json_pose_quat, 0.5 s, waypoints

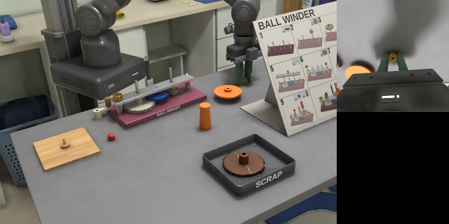R 612 121 17, 0 0 -100, 32 95 0, 24. Camera 1176 -895 543, -58 65 -48, 77 63 -7
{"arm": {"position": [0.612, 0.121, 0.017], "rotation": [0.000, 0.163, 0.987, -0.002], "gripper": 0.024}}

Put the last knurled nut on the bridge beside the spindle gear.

{"arm": {"position": [0.609, 0.117, 0.038], "rotation": [0.000, 0.118, 0.993, -0.002], "gripper": 0.000}}
